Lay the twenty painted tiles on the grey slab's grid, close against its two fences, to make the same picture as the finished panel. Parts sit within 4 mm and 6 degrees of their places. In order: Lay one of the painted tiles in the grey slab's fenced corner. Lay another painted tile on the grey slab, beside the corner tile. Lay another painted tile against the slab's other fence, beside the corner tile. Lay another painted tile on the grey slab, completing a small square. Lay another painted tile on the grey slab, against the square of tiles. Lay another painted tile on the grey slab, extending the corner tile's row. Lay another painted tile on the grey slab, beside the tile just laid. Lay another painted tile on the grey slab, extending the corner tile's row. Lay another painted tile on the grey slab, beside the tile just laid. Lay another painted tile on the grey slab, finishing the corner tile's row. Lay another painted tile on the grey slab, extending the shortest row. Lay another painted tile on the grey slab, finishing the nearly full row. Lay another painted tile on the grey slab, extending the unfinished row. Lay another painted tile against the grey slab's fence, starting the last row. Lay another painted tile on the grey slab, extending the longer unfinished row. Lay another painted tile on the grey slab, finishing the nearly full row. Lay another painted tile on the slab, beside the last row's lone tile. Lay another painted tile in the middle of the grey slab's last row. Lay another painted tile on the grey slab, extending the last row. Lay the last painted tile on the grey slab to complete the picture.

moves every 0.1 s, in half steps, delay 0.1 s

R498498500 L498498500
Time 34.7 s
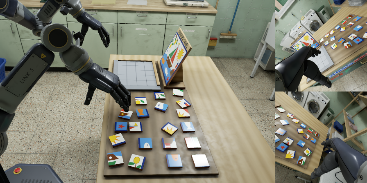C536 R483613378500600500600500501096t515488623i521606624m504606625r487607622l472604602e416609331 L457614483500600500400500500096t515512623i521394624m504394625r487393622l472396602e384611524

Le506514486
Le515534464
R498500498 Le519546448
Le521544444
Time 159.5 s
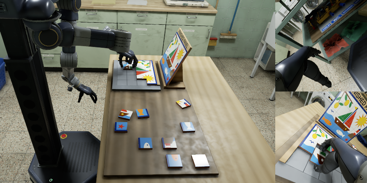C536 R494675546507600500600493505058t515510624i524583626m506583625r490542556l478542551e486604473 L421765566500600500400500495096t515512623i521394624m504394625r487393622l472396602e413657522

R502492494501498478500m500503500r500499504l500499503
R512494497501498482500r500500505l501498506
R520496501501500490500r500500504l500499504
R524498504r500500504l500500503
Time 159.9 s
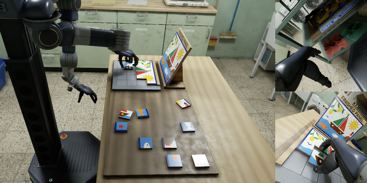C536 R497674546520598501598480505064t515507624i524586625m506586625r490542561l479540556e486604474 L421765566500600500400500495096t515512623i521394624m504394625r487393622l472396602e413657522

R522498503l500500502
R518498501r500500502
Rr500500502
Rl500500501
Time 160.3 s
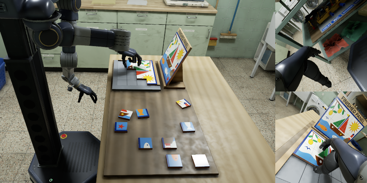C536 R501673547520598501598480505065t515506624i524586625m506586625r490542565l478540559e486604474 L421765566500600500400500495096t515512623i521394624m504394625r487393622l472396602e413657522

Rr500499501
Rt500502500r500499501
Rl501499501
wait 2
R498500496t501502500
hold
R500500496t501502500
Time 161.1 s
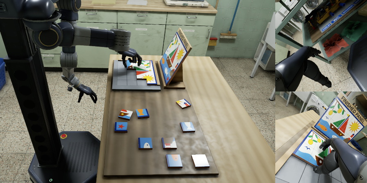C536 R501674547520598501598480505064t516507624i524586625m506586625r490541566l479539560e486604474 L421765566500600500400500495096t515512623i521394624m504394625r487393622l472396602e413657522

Rt500502500
hold
R496498498t499503500e500492504
R488496497
R488484495500500502500
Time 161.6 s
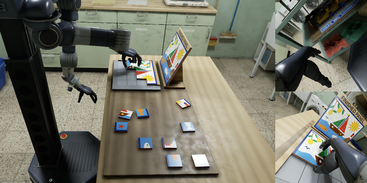C536 R500673546520598501598480505063t515508624i524586625m506586625r490541566l479539560e486603474 L421765566500600500400500495096t515512623i521394624m504394625r487393622l472396602e413657523

R497464490500498506500t500501500
R516458473499496510500t500499500
R533470450499494514500t500498500e534472430
R549486425499490516500e536478404
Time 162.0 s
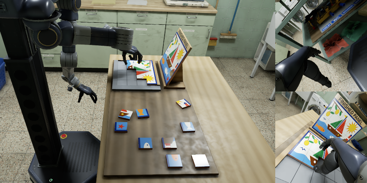C536 R503667541513599501599487508062t515509624i524586625m506586625r490541566l479539560e491598465 L421765566500600500400500495096t515512623i521394624m504394625r487393622l472396602e413657522

R562494404499486518500e532484380
R569498392499484516500e523480363
R569498386497484512500e509482364
R569498386497486508500e496478371
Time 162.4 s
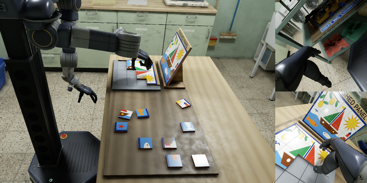C536 R517666519501600500598499519063t515508624i524586625m506586625r490541566l479539560e496594437 L421765566500600500400500495096t515512623i521394624m504394625r487393622l472396602e413657522

R573498386500486502500e484480377
R575500389500484500500e475482386
R579498391500484500500e470482402
R583498395500486500500e471480422
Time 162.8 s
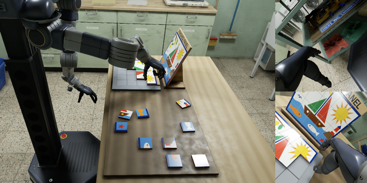C536 R534666494500600500595500530063t515508624i524586625m506586625r490541566l479539560e491590413 L421765566500600500400500495096t515512623i521394624m504394625r487393622l472396602e413657523

R589498399500486500500e474482440
R592500408500484500500e479488457
R593500418500484500500e487500477
R586506433500486498500e496518494
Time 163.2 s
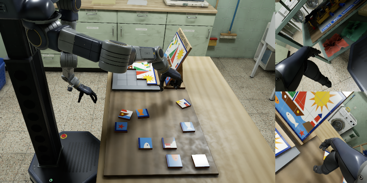C536 R554666474499600500591501541063t515508624i524586625m506586625r490541566l479539560e487588403 L421765565500600500400500495096t515512623i521394624m504394625r487393622l472396602e413657522

R573514451500490498500e503530508
R552520467498492498500
R533520482498494498500
R515518491
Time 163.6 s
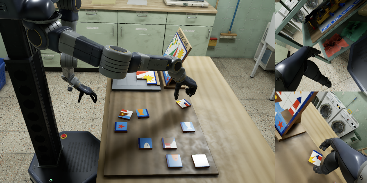C536 R567670466500600500589500546063t515508624i524586625m506586625r490541566l479539560e487594405 L421765566500600500400500495096t515512623i521394624m504394625r487393622l472396602e413657522

R504506498
hold
R498498500500500500500
hold
hold
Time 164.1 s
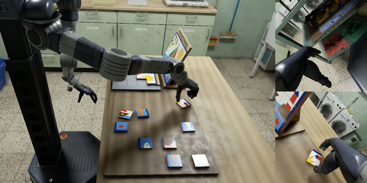C536 R568671465500600500589500546063t515508624i524586625m506586625r490541566l479539560e487595405 L421765566500600500400500495096t515512623i521394624m504394625r487393622l472396602e413657522

R498514502
R498528502
R498532502
R498528500t500504500i500496500m500496500
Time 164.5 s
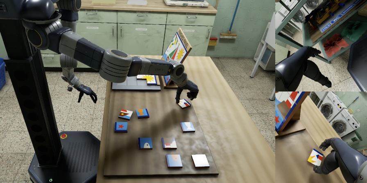C536 R568675465500600500589500546063t515508624i524586625m506586625r490541566l479539560e487599407 L421765566500600500400500495096t515512623i521394624m504394625r487393622l472396602e413657522

R496520502t500505500i500495500m500495500
R498510502t500505500m500495500
Rt500504500i500495500m500495500
R498500500t500504500i500495500m500495500
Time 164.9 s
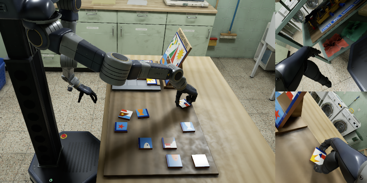C536 R568679465500600500589500546054t515512624i524582625m506581625r490541566l479539560e487601407 L421765566500600500400500495096t515512623i521394624m504394625r487393622l472396602e413657522

Rt500499500i500495500m500498500
Rt500503500i500499500
Rt501508499i500499499m500498499r500500498l500500498
Rt501514499i499497500m500496499r500500497
Rm500495499l501500497
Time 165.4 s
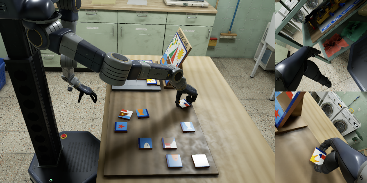C536 R568680465500600500589500546051t515513624i524580625m506580625r490540564l479539558e487601407 L421765566500600500400500495096t515512623i521394624m504394625r487393622l472396602e413657522

Ri499493500m500493499r500500497l501501497
R498498502r500500497
R498498504i500493499l500500498e506492506
Rr500500497l500500498e506492506
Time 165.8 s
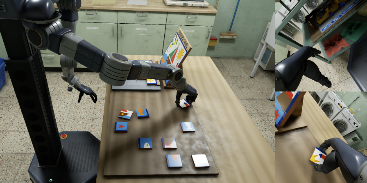C536 R568679466500600500589500546050t515514624i523579626m507579625r490540561l479540555e487600408 L421765565500600500400500495096t515512623i521394624m504394625r487393622l472396602e413657522

hold
Rt500512499r500501497l500501498
hold
R496486502500502500500
R492464503500508500500r499501498l500501498
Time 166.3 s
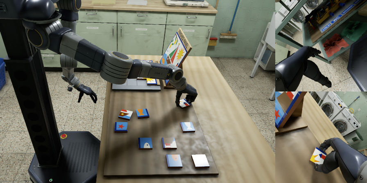C536 R568679466500600500589500546051t515513625i524579625m507579625r490541558l479540553e488599408 L421765566500600500400500495096t515512623i521394624m504394625r487393622l472396602e413657522

R481448509500518500500
R467444520500530500500e503454492
R458450527500542500500e506454504
R452468533500552500500r500501499 Le502498500
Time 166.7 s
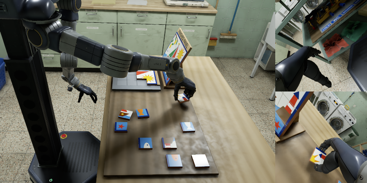C536 R562668470500600500596500526051t515513625i524579625m507579625r490542556l478541551e488589406 L421765565500600500400500495096t515512623i521394624m504394625r487393622l472396602e413657523

R448486537500558500500
R439496542500566500500e523500552
R431494548500576500500e528502572
R423496551500582500500e528512590
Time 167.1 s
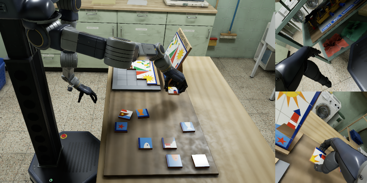C536 R549666478500600500597500478051t515513625i524579625m507579625r490543556l478541551e493587416 L421765565500600500400500495096t515512623i521394624m504394625r487393622l472396602e413657522

R418498553500586500500e524524600
R418500553500586502500e517528607
R418502553500586502500e507534605
R421502551500584502500e500536602
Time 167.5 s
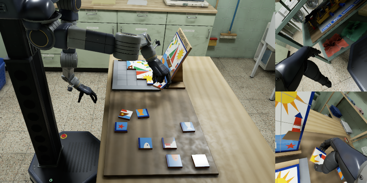C536 R532665490501600500565499424051t515513625i524579625m507579625r490543556l478541551e496593437 L421765566500600500400500495096t515512623i521394624m504394625r487393622l472396602e413657522

R423504549500580502500t502513499e492536594
R431506544500570502500e487536577
R444510535500558502500e486530559
R458514523502542502500
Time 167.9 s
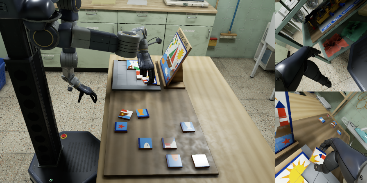C536 R518667499501600499518499402050t516513625i524579625m507579625r490543556l478541551e494600454 L421765566500600500400500495096t515512623i521394624m504394625r487393622l472396602e413657522

R473514514502526502500
R486510507500514500500
R494506502500506500500
R498500500
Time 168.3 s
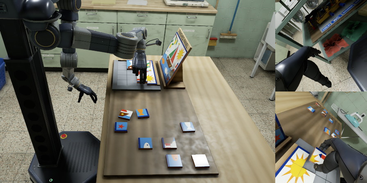C536 R514669501500600499505499400050t516513625i524579625m507579625r490543556l478541551e493603458 L421765566500600500400500495096t515512623i521394624m504394625r487393622l472396602e413657522

hold
Rt500513498
hold
hold
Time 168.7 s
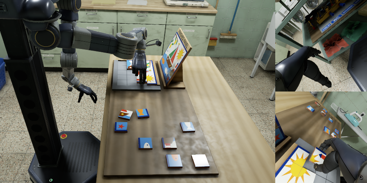C536 R514669501500600500505500400050t515513625i524579625m507579625r490543556l478541551e493603457 L421765566500600500400500495096t515512623i521394624m504394625r487393622l472396602e413657522

R498498498
hold
hold
R498512498500498500500
R500524498500496500500
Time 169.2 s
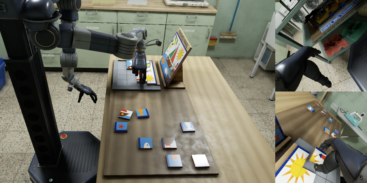C536 R515670501500600500506500400050t515513624i524579625m507579625r490543556l478541551e492603457 L421765566500600500400500495096t515512623i521394624m504394625r487393622l472396602e413657522

R500526498500496500500
R500522498t500509499i500496500m499495499
R500514498t500503500i500499500m500498500
R502506500t500499500i500501500m500501500
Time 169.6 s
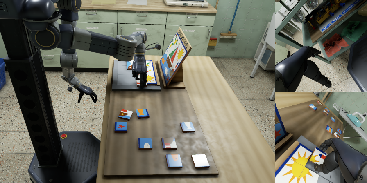C536 R515675501500600500507500400051t515513624i524579626m506579626r490543556l478541551e492606458 L421765566500600500400500495096t515512623i521394624m504394625r487393622l472396602e413657522

R500498498504500500500t500498500i500502500m500502500
R498492498510500501500t500497500i500503500m500504500
R494490496518502501500t500496500i500504500m500504500
R492490496524502502500t500496500i500505500m500505500r500500503l500500503e509496450
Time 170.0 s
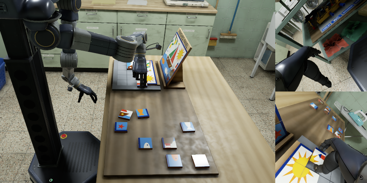C536 R515674501499600507507507400058t515510624i524582626m506583626r490543556l478541551e493606453 L421765566500600500400500495096t515512623i521394624m504394625r487393622l472396602e413657522

R494494502522502501500r500499503l500499503
R497496512516502501500r500498507l501498506
R499498522510500501500r500499504l500499504
R500500526l500500503
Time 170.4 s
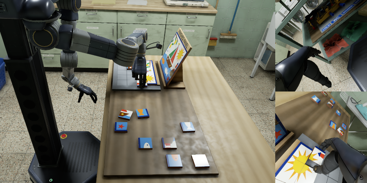C536 R515673504499598520506520402064t515507624i524586626m506586626r490541562l478540556e493606449 L421765566500600500400500495096t515512623i521394624m504394625r487393622l472396602e413657523

R500500524r500500502l500500502
R499500518r500500502
Rr500500502
Rr500500502l501500501
